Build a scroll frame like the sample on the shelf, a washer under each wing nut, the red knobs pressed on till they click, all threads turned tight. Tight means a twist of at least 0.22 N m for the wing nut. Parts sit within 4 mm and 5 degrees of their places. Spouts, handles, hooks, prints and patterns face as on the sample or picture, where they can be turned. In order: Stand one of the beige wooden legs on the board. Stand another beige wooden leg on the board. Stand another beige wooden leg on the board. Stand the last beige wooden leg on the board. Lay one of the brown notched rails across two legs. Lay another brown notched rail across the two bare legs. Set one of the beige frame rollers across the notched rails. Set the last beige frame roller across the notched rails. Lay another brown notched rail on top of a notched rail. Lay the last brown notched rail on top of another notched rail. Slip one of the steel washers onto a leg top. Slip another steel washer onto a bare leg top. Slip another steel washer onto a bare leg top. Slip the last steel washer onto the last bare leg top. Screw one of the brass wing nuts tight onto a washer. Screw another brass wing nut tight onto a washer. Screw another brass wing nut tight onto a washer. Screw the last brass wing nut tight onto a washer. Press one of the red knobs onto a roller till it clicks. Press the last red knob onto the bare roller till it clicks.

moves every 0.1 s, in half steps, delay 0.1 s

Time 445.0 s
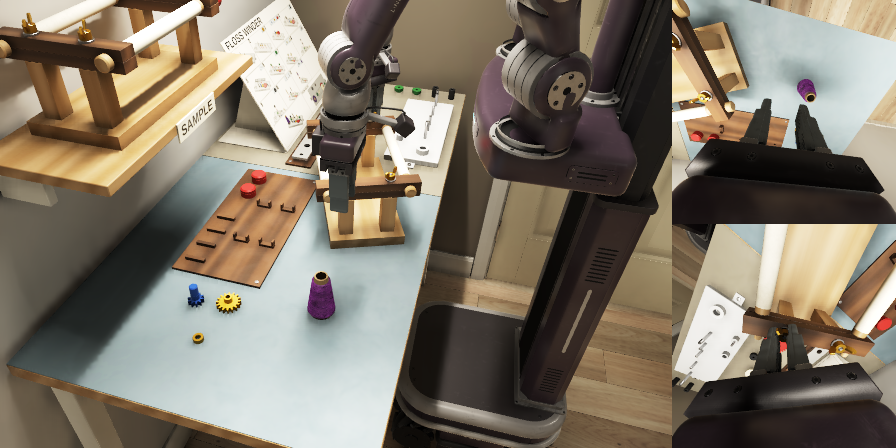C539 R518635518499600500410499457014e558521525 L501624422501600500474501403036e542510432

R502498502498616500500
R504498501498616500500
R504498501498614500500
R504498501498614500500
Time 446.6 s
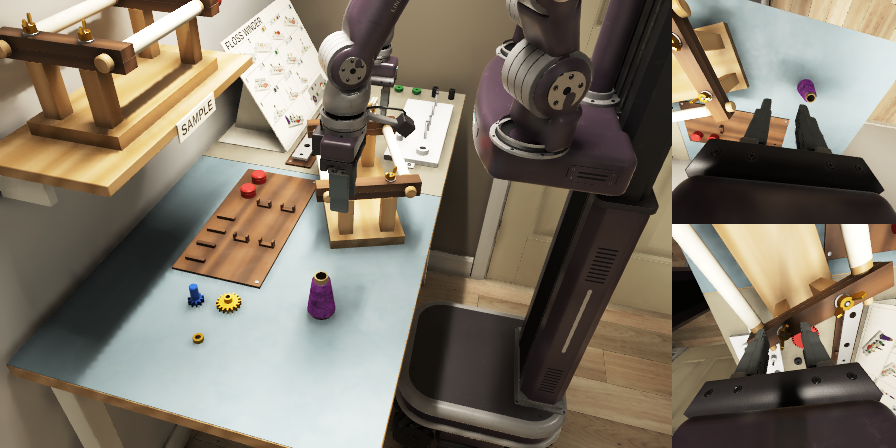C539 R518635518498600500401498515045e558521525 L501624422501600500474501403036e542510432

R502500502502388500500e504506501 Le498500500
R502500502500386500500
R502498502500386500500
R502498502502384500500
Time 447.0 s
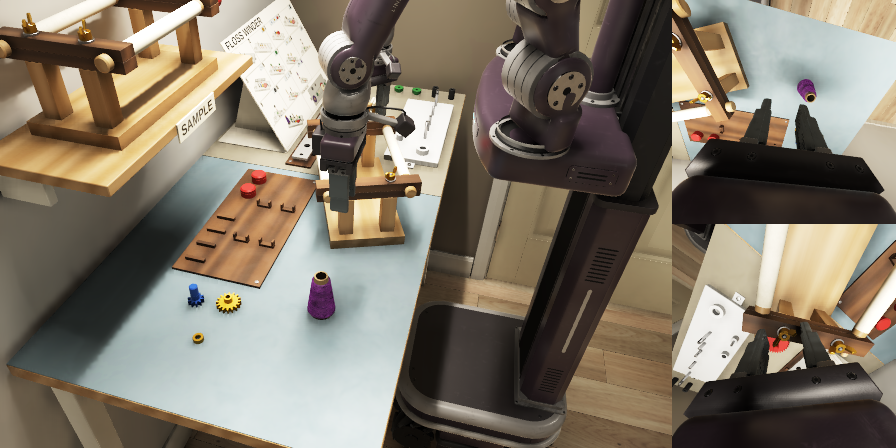C539 R518635518498600500421498439045e559521525 L501624422501600500474501403036e542510432

R502498500502384500500
R502500500502384500500
R502498502502386500500
R502498502502386500500
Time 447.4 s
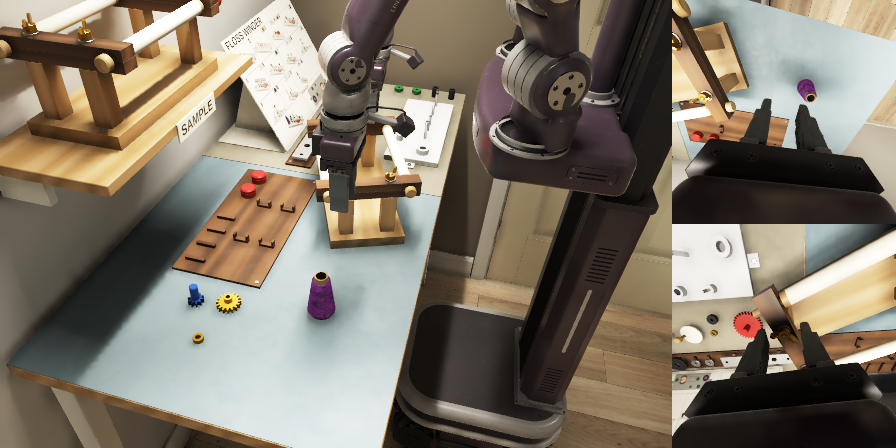C539 R518635518498600500493500400045e559521525 L501624422501600500474501403036e541510432

R502498502502386500500
R502500502502410500500
R502500502500454500500
R502498500
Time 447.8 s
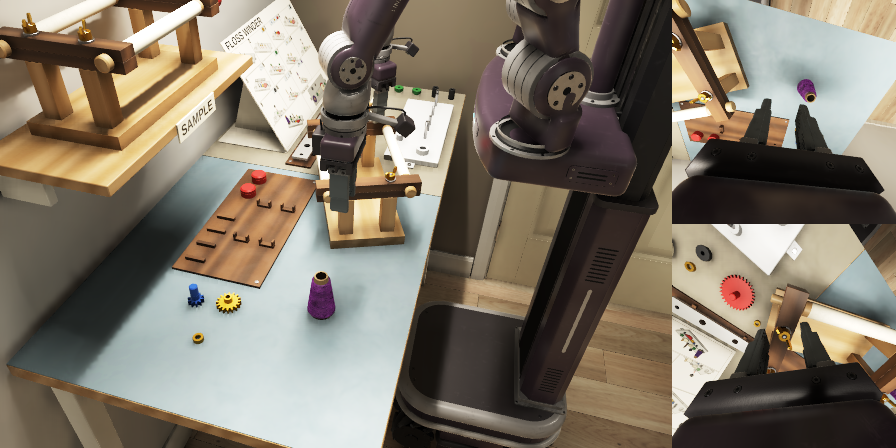C539 R518635518498600500559501419045e559521525 L501624422501600500474501403036e542510432

hold
hold
hold
R502498502500500500463
hold
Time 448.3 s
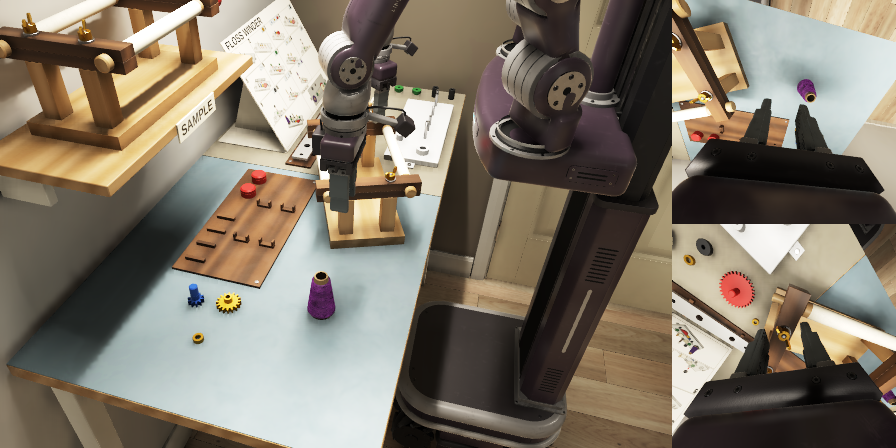C539 R518635518498600500561501420045e559521525 L501624422501600500474501403036e542510432

hold
hold
R502500502500508500500
R502500502500546500494
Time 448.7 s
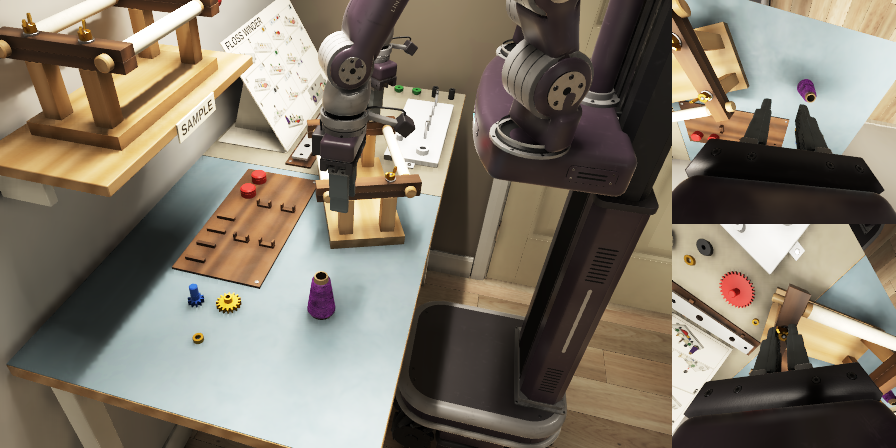C539 R518635518498600500561501420014e559521525 L501624422501600500474501403036e541510432

R502500502500588500500
R502500502498610500500
R502498502500490500500
hold
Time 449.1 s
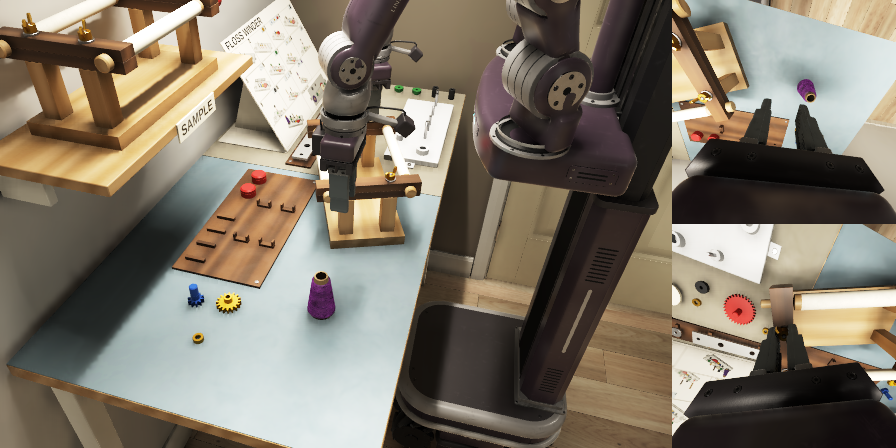C539 R518635518499600500514500401014e558521525 L501624422501600500474501403036e541510432

hold
hold
hold
R502498502500500500521
hold
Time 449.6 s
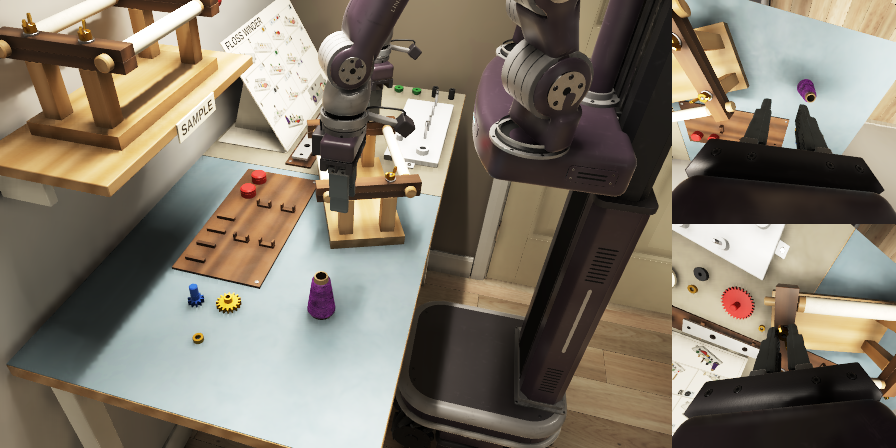C539 R518635518499600500537500407015e558521525 L501624422501600500474501403036e542510432

hold
hold
hold
R502486502
R502470502
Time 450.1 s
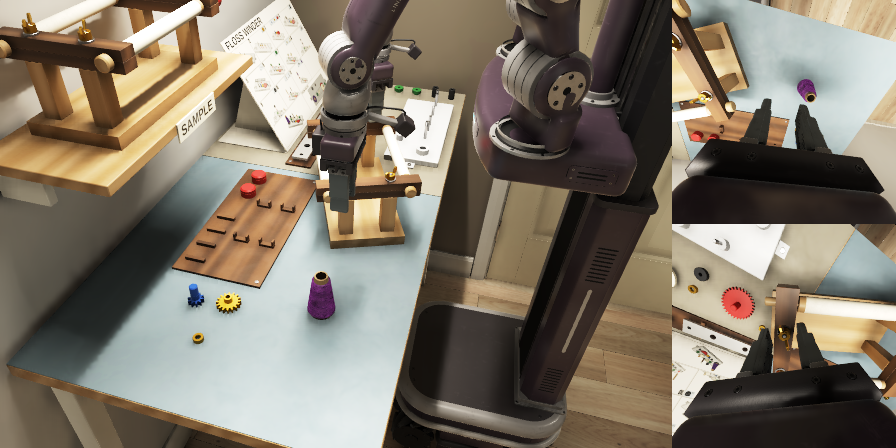C539 R518635518499600500537500407036e558521525 L501624422501600500474501403036e542510432

R502458500
R504458499
R504470501
hold
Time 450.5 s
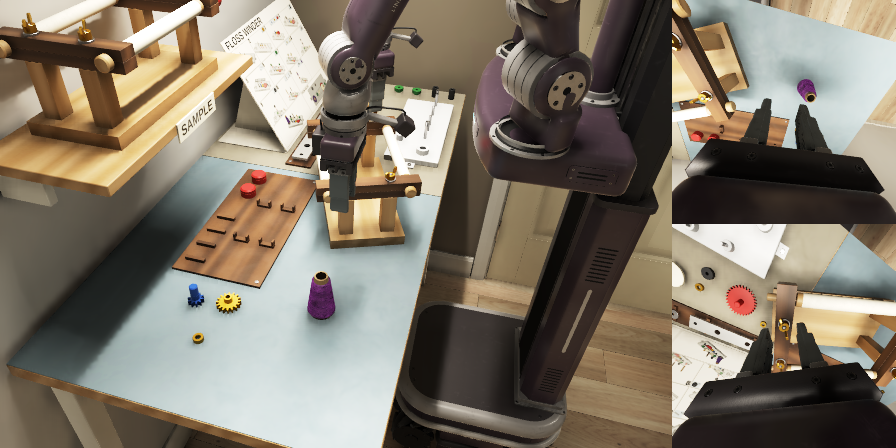C539 R518628518499600500537500407036e563517526 L501624422501600500474501403036e541510432

hold
hold
R475502493499498508500
R450506487497494519521
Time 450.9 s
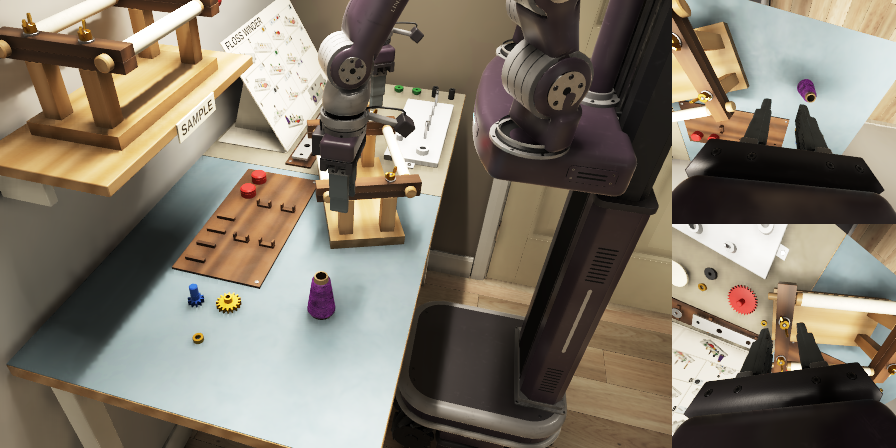C539 R518626518499600500537500407036e563517526 L501624422501600500474501403036e541510432

R440502488496490529500
R443494494497490535500
R454484502497492537500
R461478510495492539500
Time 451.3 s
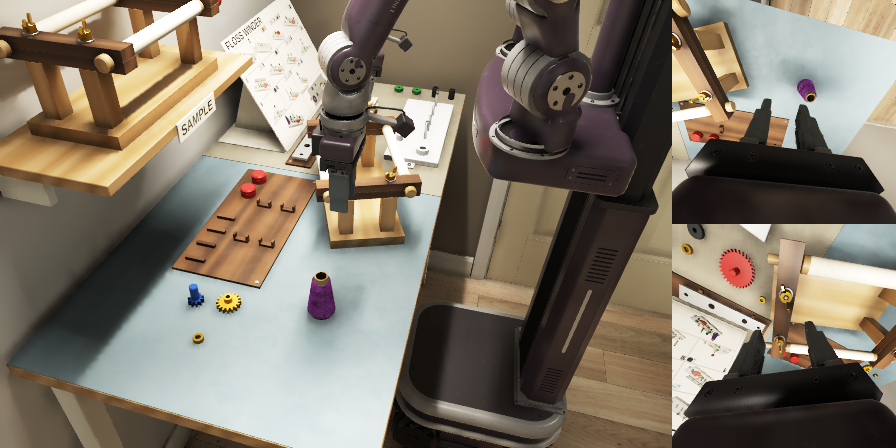C539 R506627516482598498542506409057e562518525 L501624422501600500474501403036e541510432

R464474515498492541500
R462470519500494540500
R457468522501496538500
R449470523501498538500
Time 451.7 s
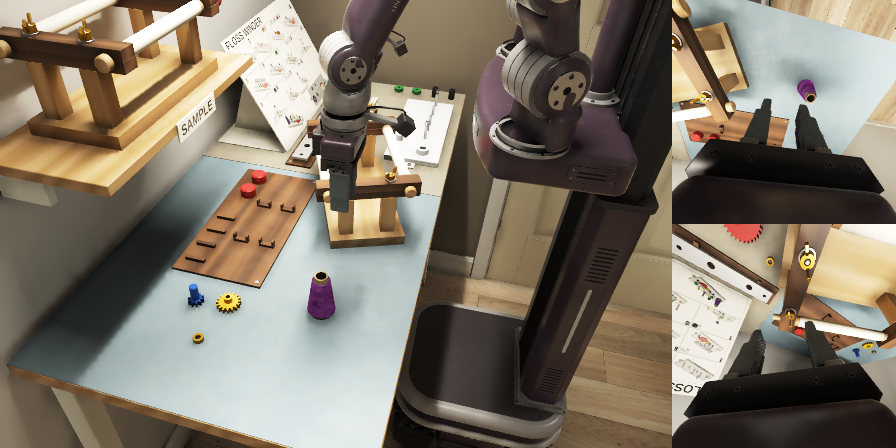C539 R498622519455589495544517411057e567517528 L501624422501600500474501403036e541510432

R439476527503498538500
R429484524501494536500
R415502502494488529500e449534507 Le500502500
R406520477487480522500e406524505 Le502500500
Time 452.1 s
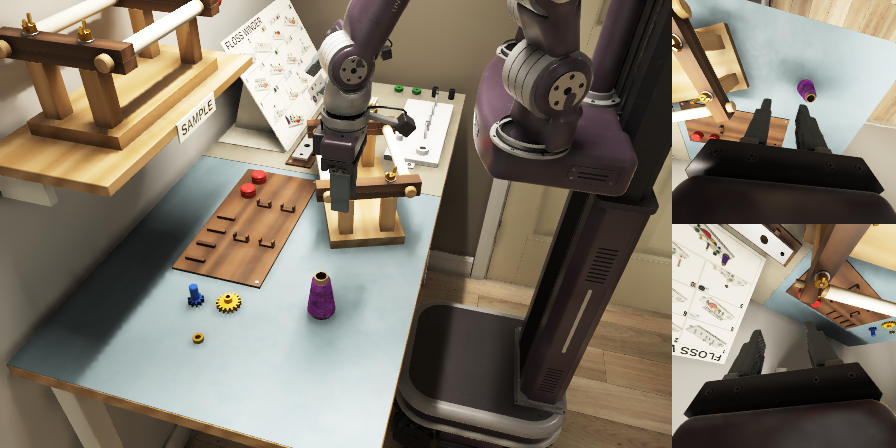C539 R485617523434575494540529413057e574528531 L502624422501600500474501403036e541510432

R404532453482474515500
R411534442479472509500
R420538435477470505500
R428540433478468503500
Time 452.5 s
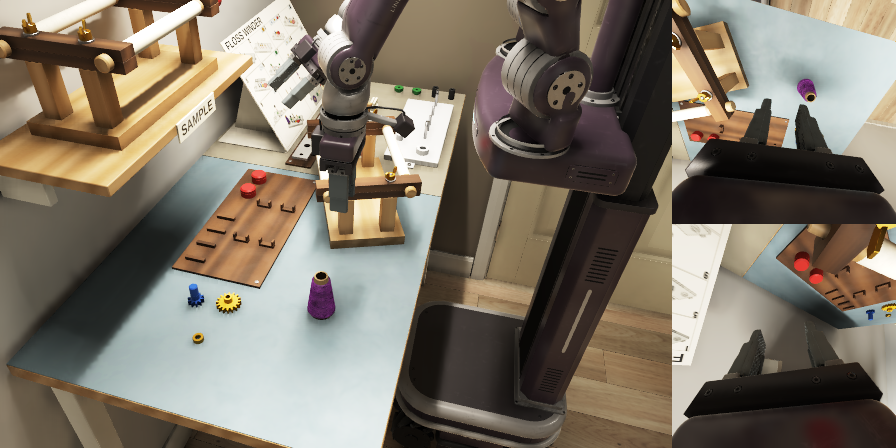C539 R465623515429565474552524418057e553534531 L501624422501600500474500403036e542510432

R434550435482466501500
R441558438485466496500
R450568446491466491500
R464576457498468488500
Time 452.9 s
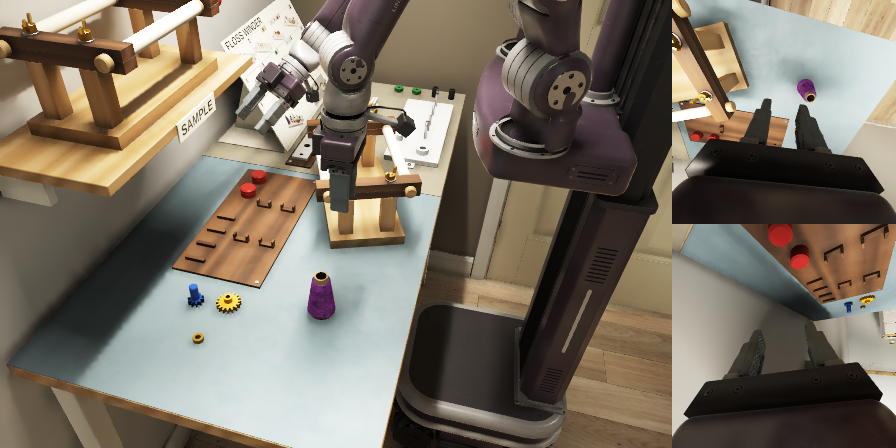C539 R449635499440561447572512432057e532554531 L501624422501600500474500403036e542510432

R486584470506474485500
R505584481511480480500
R523568491511486480500
R532550497510492482500
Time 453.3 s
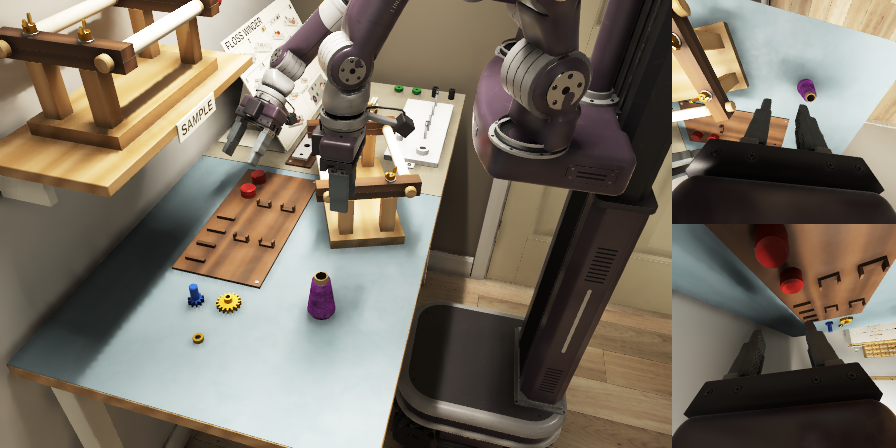C539 R446650493457568441584505446057e526568530 L501624422501600500474500403036e542510432

R524524501507496489500
hold
hold
hold
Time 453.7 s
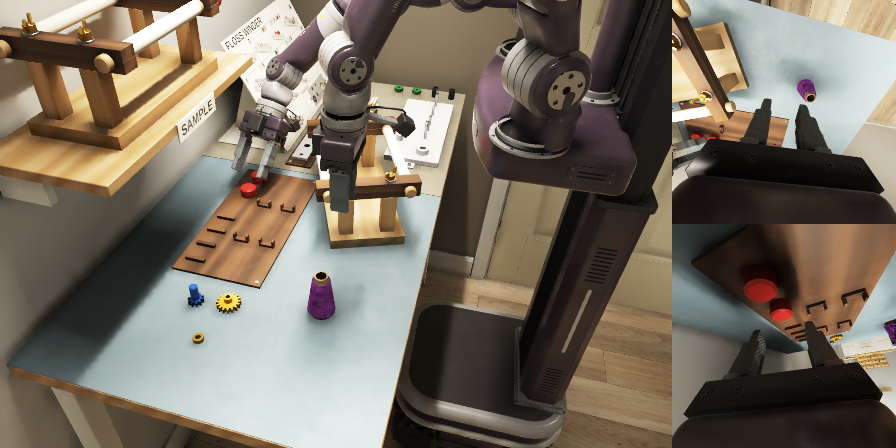C539 R450657493466574442586500450057e525572529 L501624422501600500474501403036e542510432

R497522494
R492542487
R494550485
R494538487
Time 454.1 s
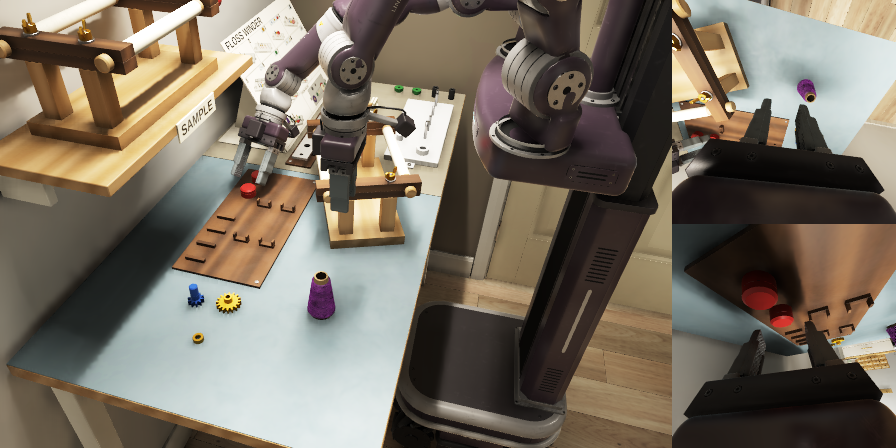C539 R449662491467575442586500450057e524577528 L501624422501600500474501403036e542510432

R497522494
hold
R502498502
hold
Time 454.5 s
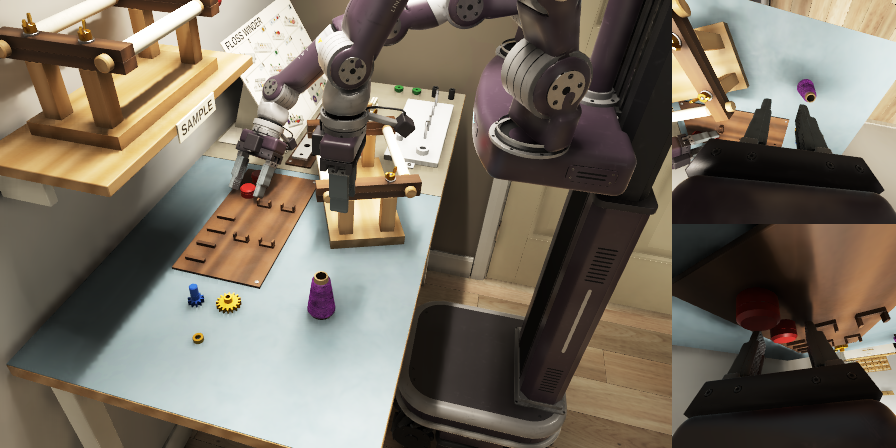C539 R448667490466575442586500450057e524584527 L501624422501600500474501403036e542510432

hold
R502498500500500502460
R502498500500500502460
R504498501500500500460
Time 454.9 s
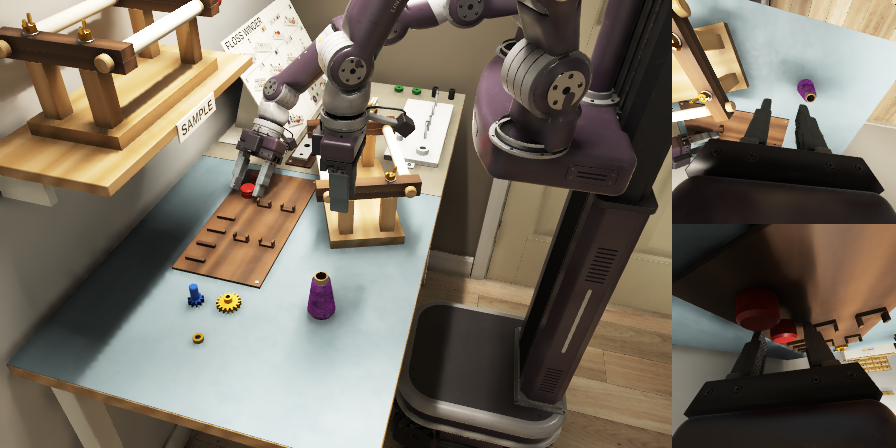C539 R448667490466574443586501450036e524584527 L501624422501600500474501403036e542510432

R504496501500500500490
R502496502500500500490
R502498502500500500490
hold
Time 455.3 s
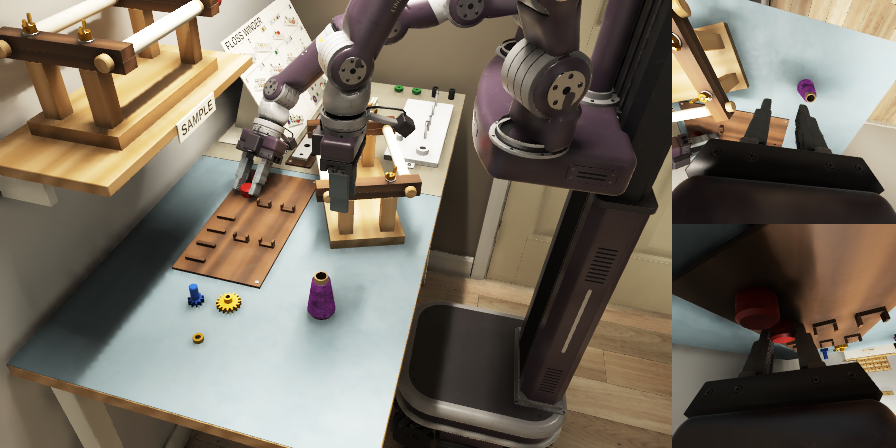C539 R448667490466574443586501450033e524584527 L501624422501600500474501403036e542510432

hold
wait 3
R502474502 L501504506502510502464
R501448508498504498500 L498510512505520503500
R500434530486516490500 L497516519507526505500
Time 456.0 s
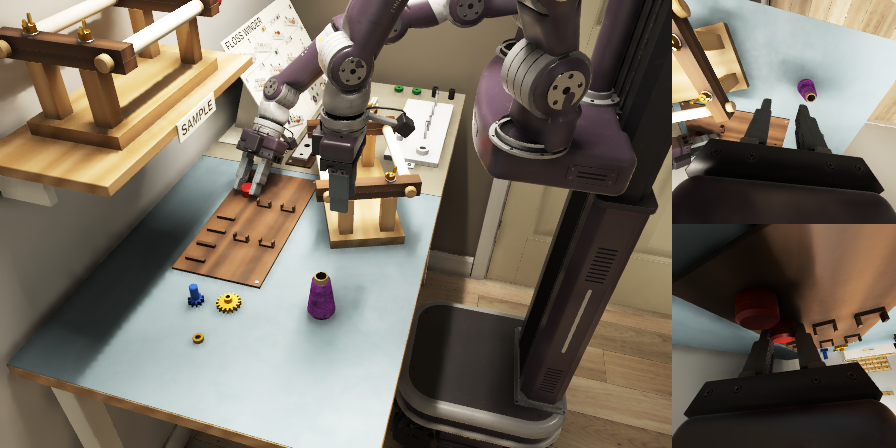C539 R448666490466574443586501449033e524582527 L501624422500600501471501404036e542510432

R502436554475530477500 L495518521507532507500
R512446573465540465500 L495518523507534509500
R527458577458546458500 L495518525509536509500
R542468571455548452500 L495518523509536509500
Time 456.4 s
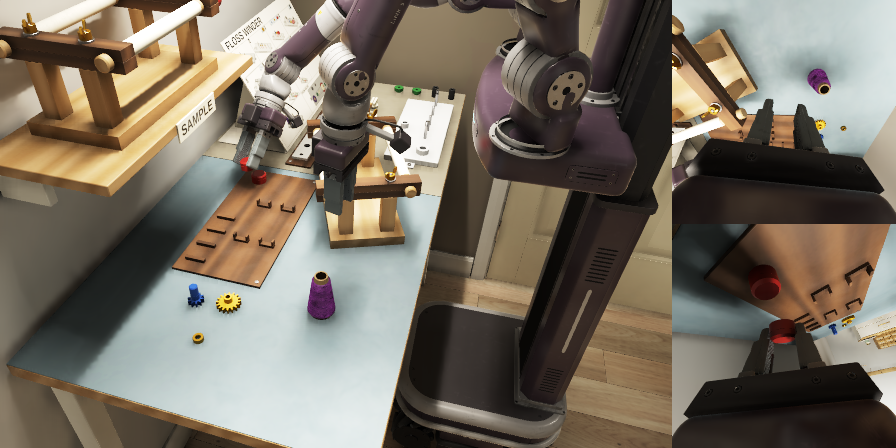C539 R449653499465570438574480435033e524571534 L499628426497600506451504413015e539512432

R551470563453546450500 L495518521509536509500
R557470559452544448500 L497518521509536509500
R560470556452544448500 L497518523509536507500
R562474556453544450500 L497518523507536509500
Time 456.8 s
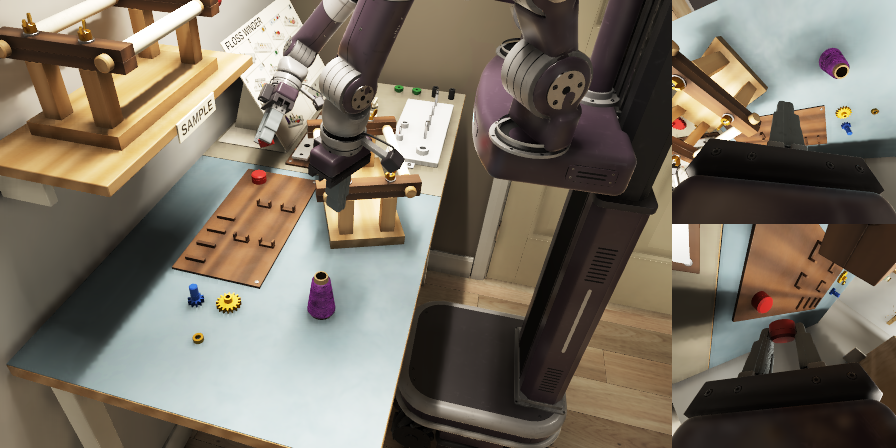C539 R458647513464560428535438430033e527564546 L498633431494599515430506429000e536515431

R563476558451544450500 L497518523507536509500
R562480556449544453500 L497516523509536509500
R562486552449544453500 L497516523509536507500
R560492540451540454500 L497516523509536509500
